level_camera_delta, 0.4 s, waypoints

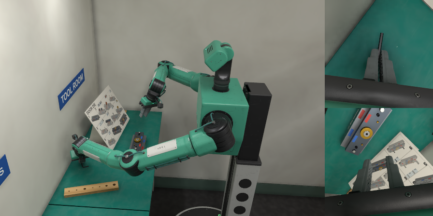R -88 806 1448, -37 92 10, -69 -21 -69, 24. L -445 1055 1326, -20 87 46, 92 0 40, 4. Base. Camera 1071, 1 46 89, 100 -3 0

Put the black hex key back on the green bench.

R500500500500500500500 L500501500500500500516 B500500500
